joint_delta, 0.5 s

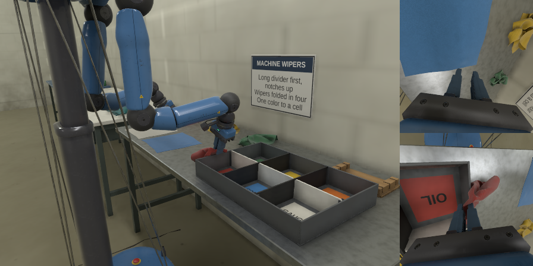R joints 14 -8 107 22 -103 -15, 378 -204 103, 1 38 -93, -10 92 37, 11. L joints 14 -19 118 19 -76 -115, 410 228 122, 45 -21 -87, 87 -12 48, 24. Torso joints 816. Base. Camera -264 -1117 512, 50 82 -29, 85 -53 -5

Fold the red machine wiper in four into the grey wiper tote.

R574518459489495421495 B500500500
